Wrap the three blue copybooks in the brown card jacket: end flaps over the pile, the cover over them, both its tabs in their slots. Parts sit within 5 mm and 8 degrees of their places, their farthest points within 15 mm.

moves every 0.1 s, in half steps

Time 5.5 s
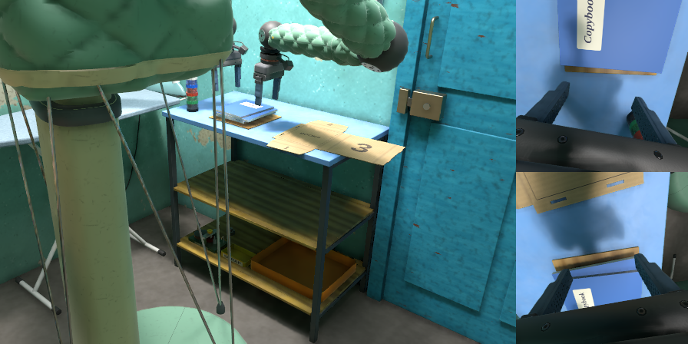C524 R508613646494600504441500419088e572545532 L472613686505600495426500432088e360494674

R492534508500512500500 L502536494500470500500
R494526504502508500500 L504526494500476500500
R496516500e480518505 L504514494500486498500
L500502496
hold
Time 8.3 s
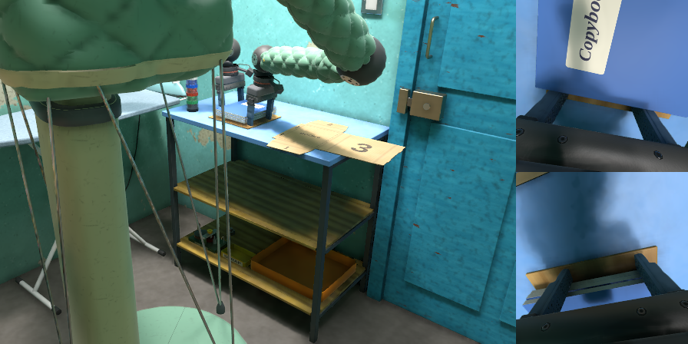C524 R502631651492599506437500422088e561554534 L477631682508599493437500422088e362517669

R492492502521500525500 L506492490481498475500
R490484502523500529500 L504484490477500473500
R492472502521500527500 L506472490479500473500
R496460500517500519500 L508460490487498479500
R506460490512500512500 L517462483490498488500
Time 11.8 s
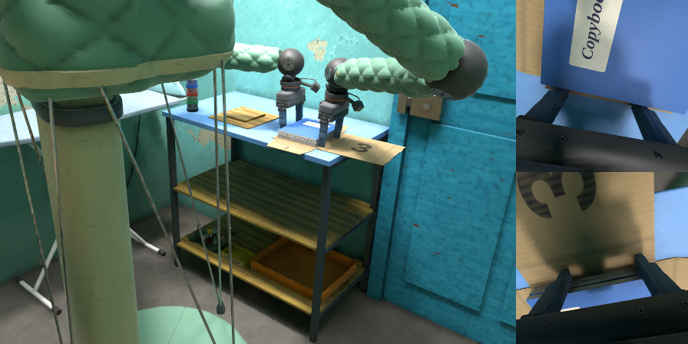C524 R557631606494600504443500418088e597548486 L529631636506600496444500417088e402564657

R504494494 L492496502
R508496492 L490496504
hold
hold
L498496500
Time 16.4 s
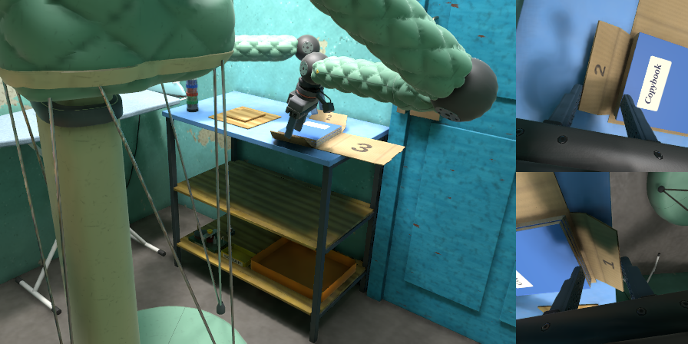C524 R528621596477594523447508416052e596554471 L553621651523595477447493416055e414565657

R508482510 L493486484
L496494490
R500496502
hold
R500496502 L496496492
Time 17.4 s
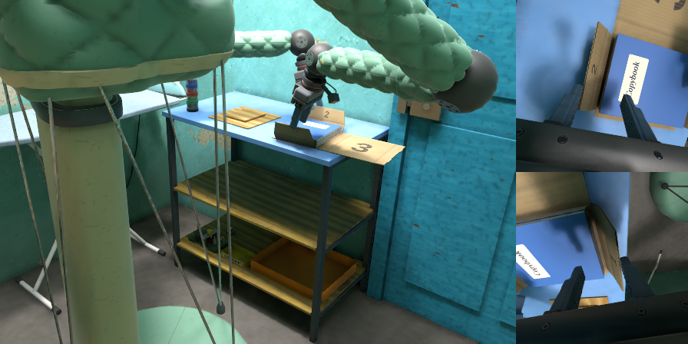C524 R532616601476594523446507416051e597551475 L550616646526594476446493416055e408564657

R525492535508500506500 L474490461488500488500
R521496529506500506500 L474494459488500488500
R515498521504500504500 L474496461490500488514
R513500517504500502500 L475498463490500488500
R513500517504500502500 L475498465490500488530
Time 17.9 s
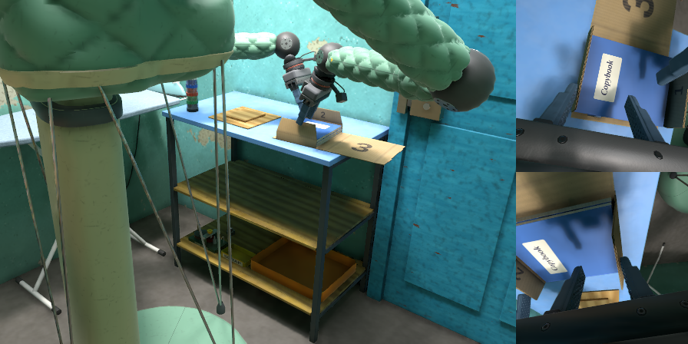C524 R537615609471592527445507416050e597551477 L543615637538587468445493417069e396565654

R513504517506500502500 L477500465487500483500
R511506514506500504500 L479504469485500479500
R512510512506500506500 L481508473483500475500e455508476
R512514512506500506500 L483510477483500475500
R510518510506500504500 L485510479483498475500
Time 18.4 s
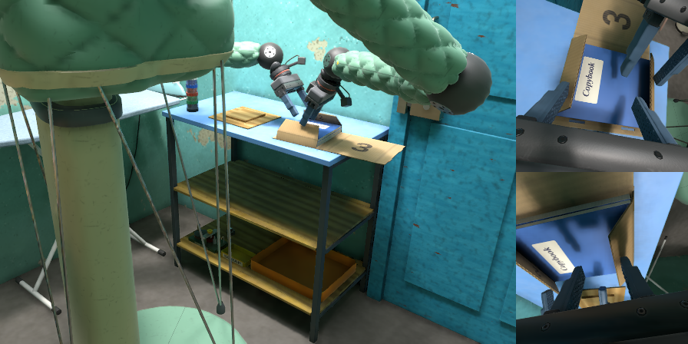C524 R540617613466589530445507417051e596553477 L539616631554572457443494418089e383566649

R508520508504500502500 L487512481487496477500
R504520504 L489514484493496484500
R502518500 L491516486498496492500
R500516498 L492516488500498496500
R500516496 L492518490502500498500
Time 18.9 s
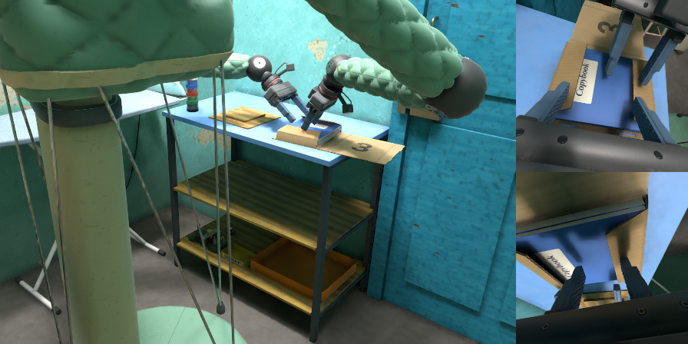C524 R541622615465588531445508417050e594555477 L537620628565561456445498417088e376569642

R498512496 L494516492
R498508496 L496514494
L496514494500500502500
L496514494
L498508496
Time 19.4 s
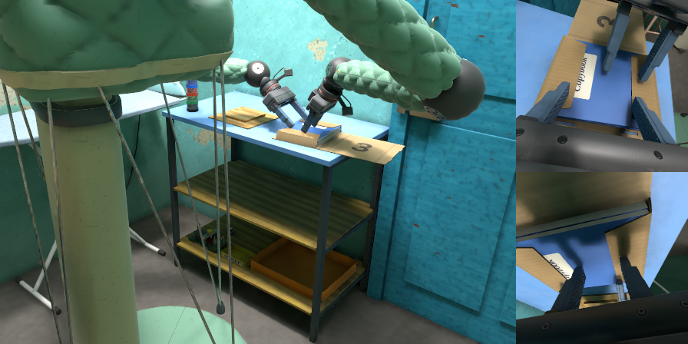C524 R541623615465588532445508417049e594556477 L536623627566561456445500417088e375570640

hold
hold
R504490490502496500500
R517476483504492498500
R541468472508484496500
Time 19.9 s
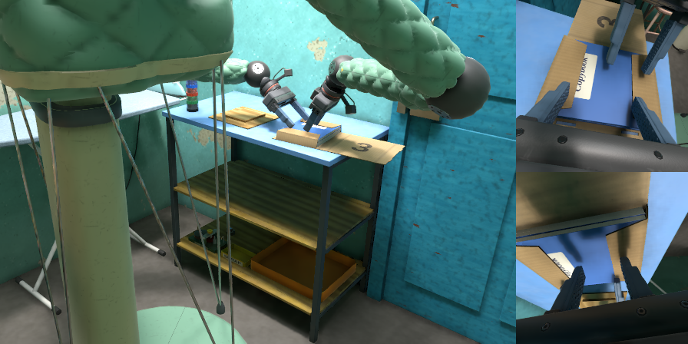C524 R544621613464588532449510415050e595554475 L536623628566561456445500417088e375570640

R560466462512476496506
R572478455514470497500
R580490449516466495500
R582496449516466495500
R586496447516466495508
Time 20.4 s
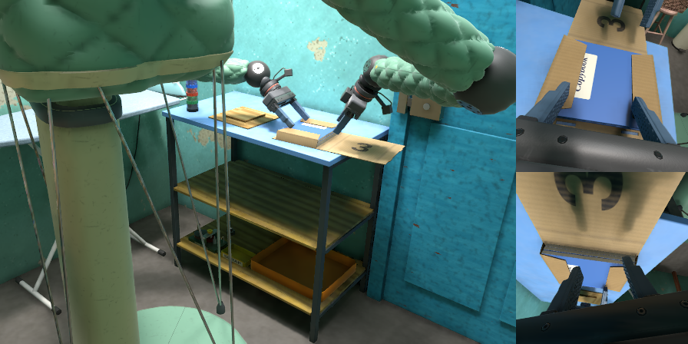C524 R564617600459585533475524406064e602547461 L536623627566561456445500417087e375570640

R584496449516466495500
R584498449516466495507
R582496449516466495500
R586498447518466495500
R582506449516466495500
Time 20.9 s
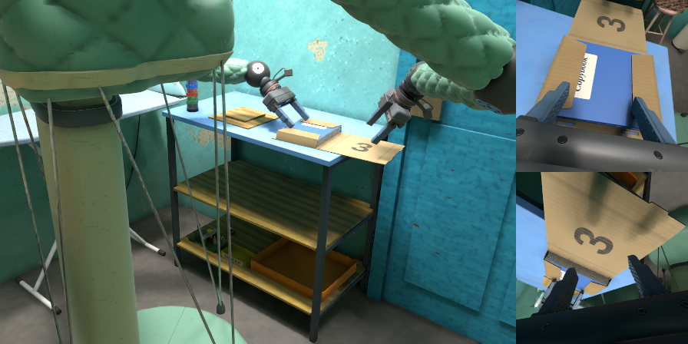C524 R587617587452582532507540408071e605543448 L536623627566561456445500417087e375570640

R580518451516468495500
R578534457514474495500
R580550457512478492500
R574558463512480490500
R563562468512482492500
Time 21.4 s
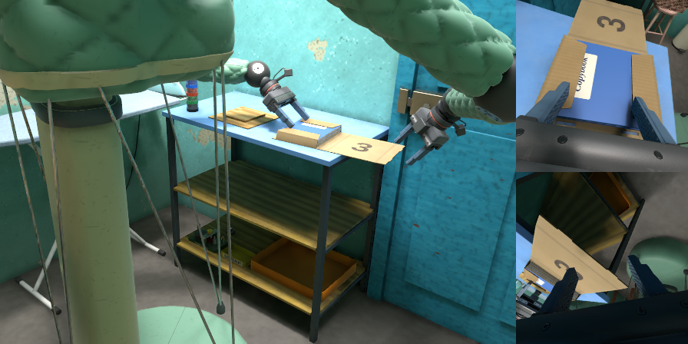C524 R608629576450581531529549418071e603545443 L536623627566561456445500417087e375570640

R539564482508488494500
R510562494502494496500
R492548504500498498500
R486532505
R490516504
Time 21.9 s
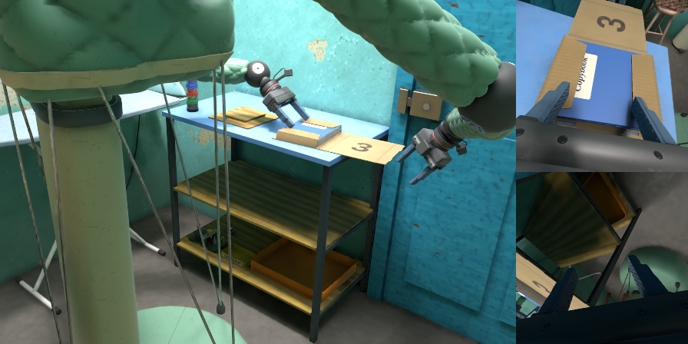C524 R610643576450581531534551421071e600551447 L536623628566561456445500417088e375570640

hold
hold
hold
R494496502
R488492506
R488476506
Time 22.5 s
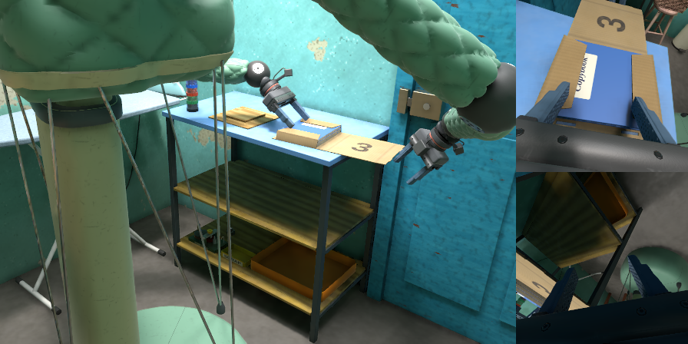C524 R608642577450581531534551421071e599551448 L536623628566561456445500417088e375570640

R492458502
R492438502
R484422507
R477410515502496500500e520466499
R469406521506492498500e520466505
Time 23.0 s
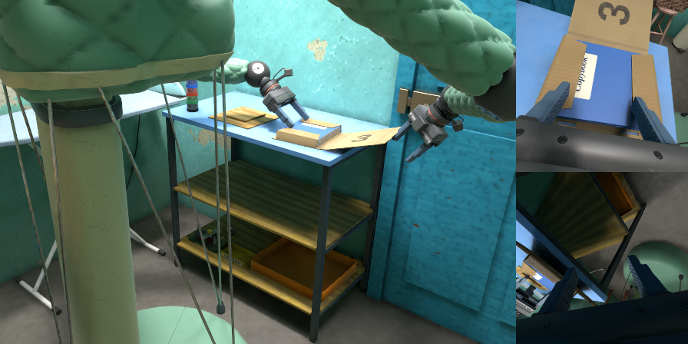C524 R605623579450581531535551422071e603545444 L536623627566561456445500417087e375570640

R463404531508486492500
R461408532506480488500
R457412536505478482500
R453418536503480478500
R445426536501482478500
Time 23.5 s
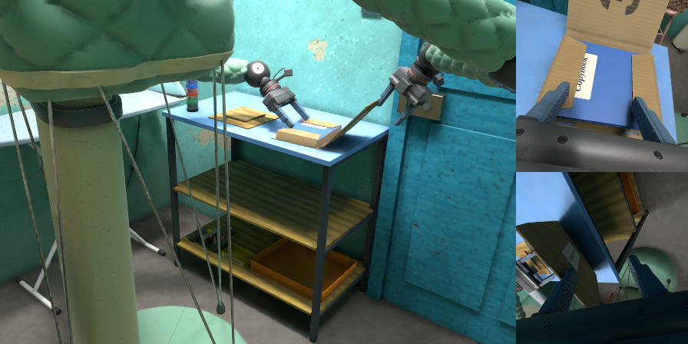C524 R593601589458587527555548432071e609534448 L536623628566561456445500417088e375570640

R437432536499480480500
R430440539497478478500
R428452547497476476500
R424468551495474474500
R424486553495476476500
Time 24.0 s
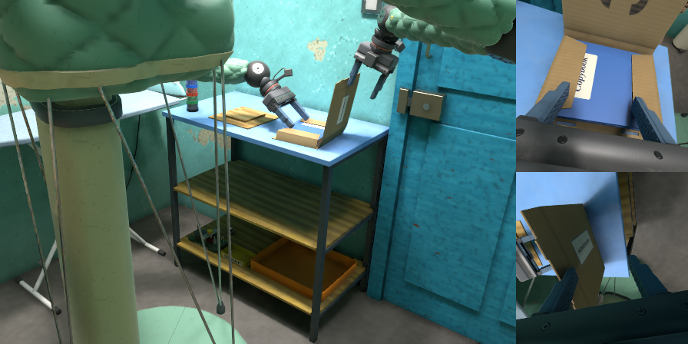C524 R574589601474595516578530445071e612526466 L536623628566561456445500417088e375570640

R422506553495484482500
R424524549495492486500
R430540541494498488500
R441550534494500492500
R457546522496500494500
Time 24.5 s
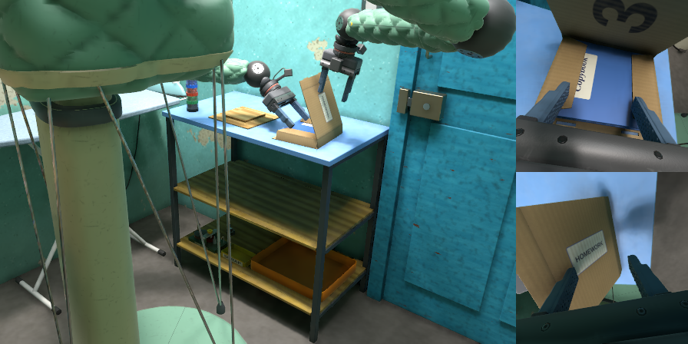C524 R558597613484598510583519448071e607528488 L536623628566561456445500417088e375570640

R473532513
R488516504
R496504500
hold
hold
R502504496 L496498496
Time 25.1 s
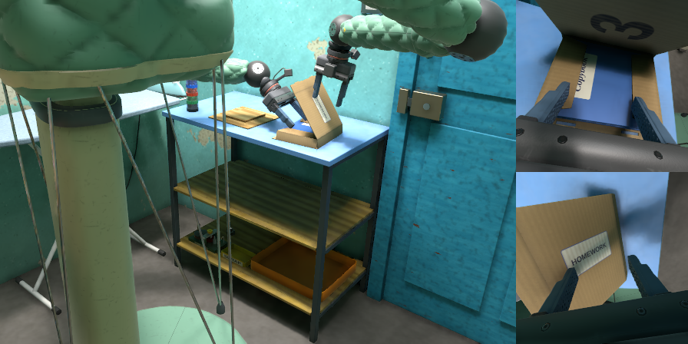C524 R554601615485598509584518448071e605530492 L536623627566561456445500417087e375570640

R506512494 L492490500500500504500
R504518496 L474488509504498508500
R500520498 L453492520508496512500
R496530500 L435494531513496521500
R496542500 L424496537517498527500
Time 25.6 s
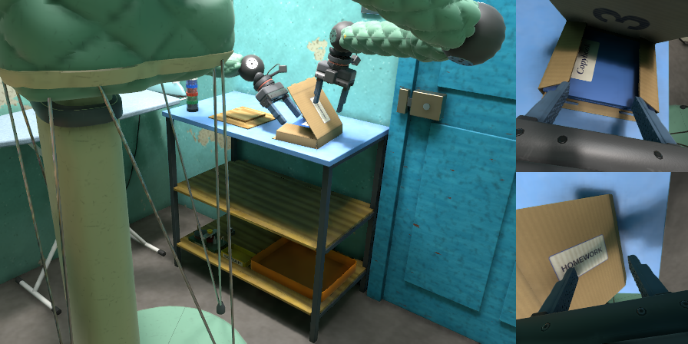C524 R555607615485598510583518448071e604532492 L527622632561569461447500415088e369562645

R498554498 L428492541517498529500
R500560496 L439490534517500529473
R498564496 L463482521517500529500
R496560498 L490480502517500529460
R494542500496500496500 L512490488517500529474
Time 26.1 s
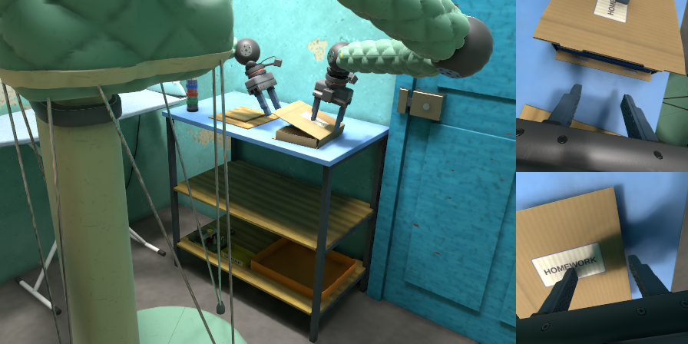C524 R554620615485598510583518448072e600539492 L515619639543586473448499415056e368551654

R492520502496500492500 L525498483517502529482
R492508504496498492500 L529504481515502525500
R492502502496500494500 L523506485513500519500
R492498502 L510504490508500510500
hold
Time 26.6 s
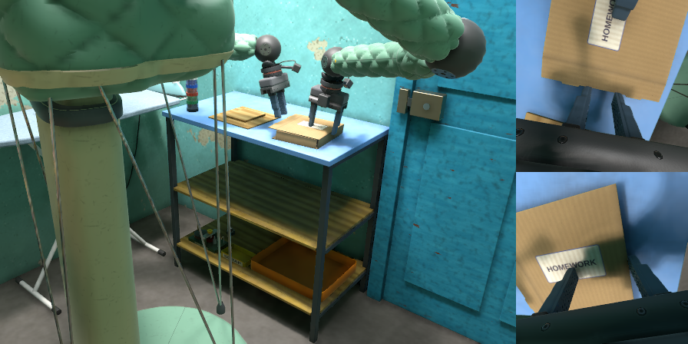C524 R552625616489599507584513447071e598539496 L521620636523596485447500415030e382559655

hold
R498498498
hold
hold
L500498496
L500500496
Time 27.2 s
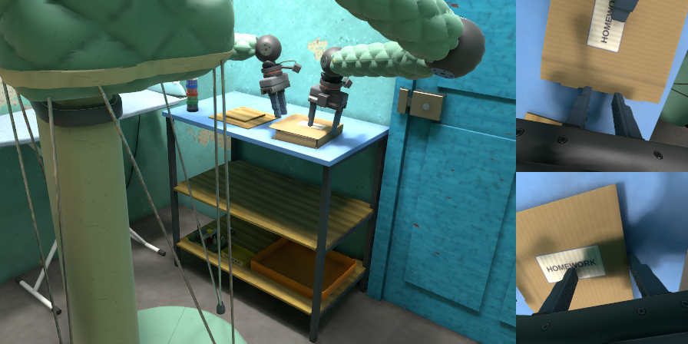C524 R552625616489599507584513447071e598539496 L521620636523596485447499415030e382559655

hold
hold
hold
L500506498504500506500
L500518498508500512500
R498498496 L500526498511500514500
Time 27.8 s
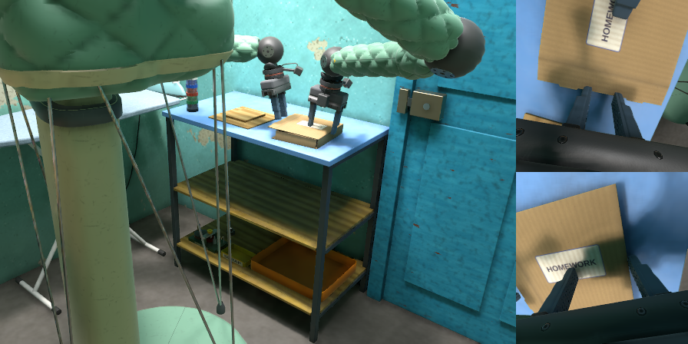C524 R552625616489599507584513447071e598539496 L521623636519597487447499415030e385561654

L500528498511500516500
R498498498 L502526496509500514500
R496496500 L502526496510500512500
L502528496508500510500
R496498500 L498526498506500510500
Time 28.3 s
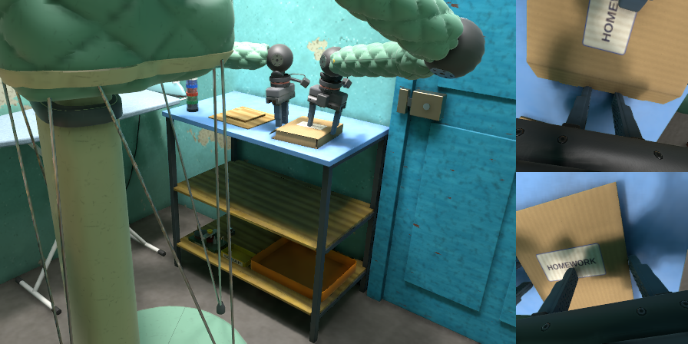C524 R552625616489599507584512447072e598539497 L521628635508600495447500415030e393565653

L498518498
hold
L502498496
hold
L502498496500500498500
R498496500502500502500 L506498494496500490500
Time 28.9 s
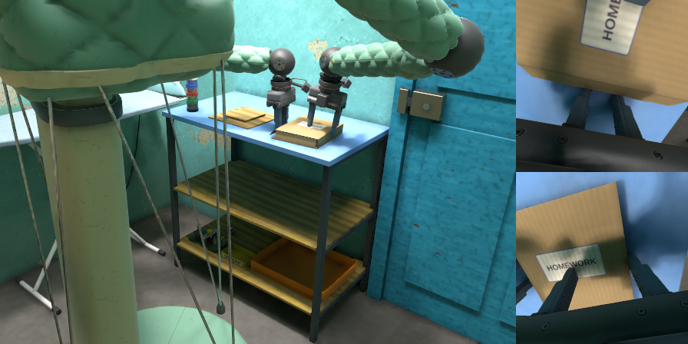C524 R552625616490599506584512447072e598539497 L521631636504600497447500415030e394566652

R498496500504500504500 L512496490491500484500e488498500
L516494489489500482500
R494498500 L517490487493500486500
R492502502500500498500 L512486488496500490500
R494506500496500494500 L510482490
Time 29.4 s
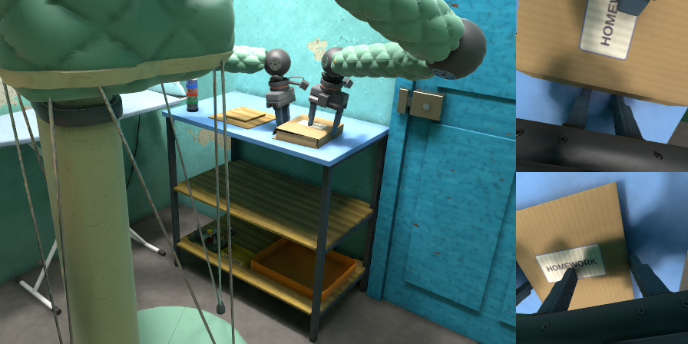C524 R552624616488599508584514447073e598539496 L523631634514599491447500415030e390566652

R494510500494500492500 L508480492498500496500
R494514500494500492500 L508480492
L510482490
L512486490
R494518500496502492500 L512488490
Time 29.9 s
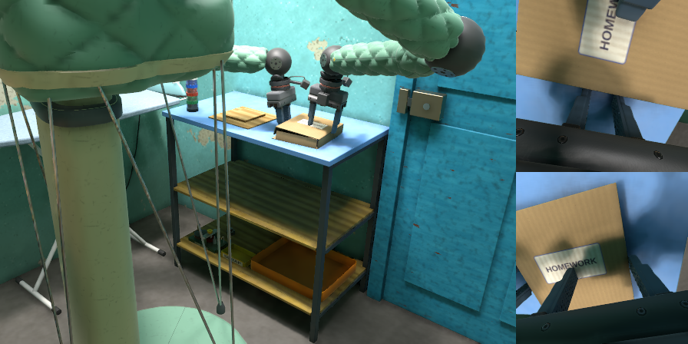C524 R552624616490599506584512448072e598539497 L524631634514599491447500415030e391566652

L510490490
R494520500 L508490492
R494522498496502494500 L506490494
R496522498496502494500
hold
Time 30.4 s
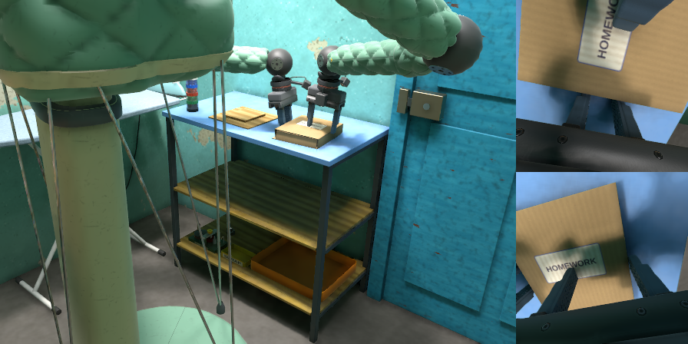C524 R552624617493600505585509447073e598538499 L525631633515598491447500415030e392567651

hold
hold
R498514498
R498510496 L502496496
hold
R498508498 L500496498
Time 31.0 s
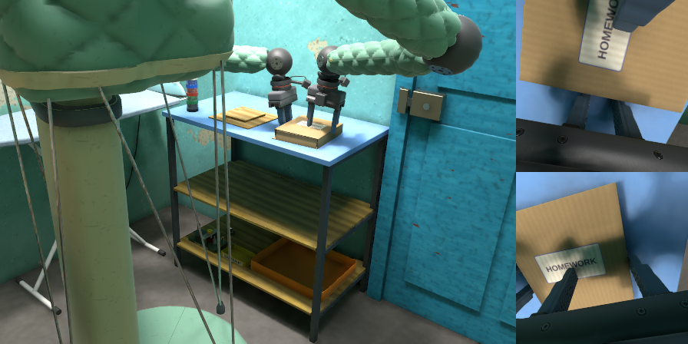C524 R552624617493600505585508447072e598538499 L525631633515598491447500415030e392567651

hold
L498496498
R498510496
R498512496 L498498498
R498516496 L498500500
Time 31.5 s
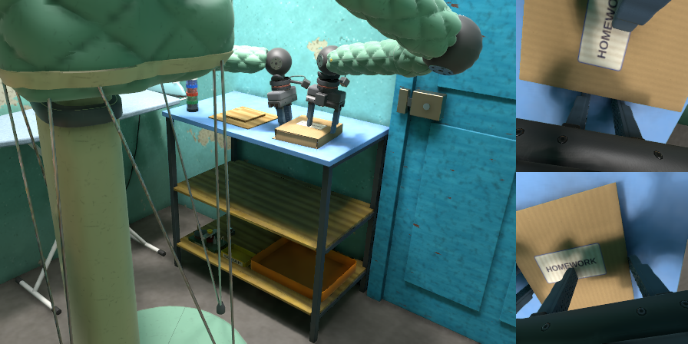C524 R552624617493600505585508447072e598538499 L525631633516598490447500415030e391567651

R498520496
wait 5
L500496500
hold
hold
hold
R498514496
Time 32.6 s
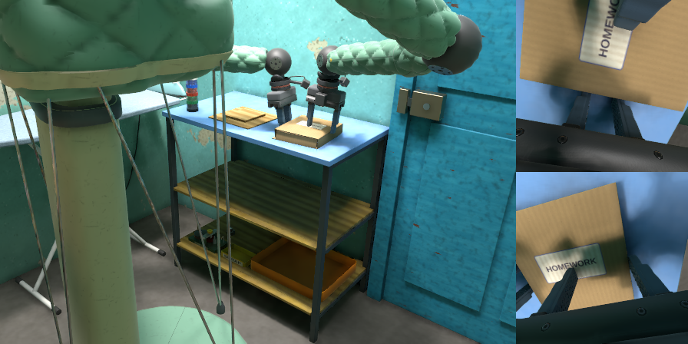C524 R551624617493600505585508447072e598538499 L525631633516598490447500415030e391567651

R498508496 L500496496
R500504496 L500496496500502500500
R500502496
R500500496
hold
